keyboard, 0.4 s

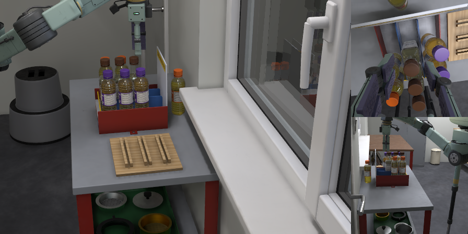R -121 564 1699, 1 100 0, 1 0 -100, 47. Base. Camera 816, 0 43 90, 100 0 0

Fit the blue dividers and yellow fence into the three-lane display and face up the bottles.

> d88 f3 w23 q1 l4 z2
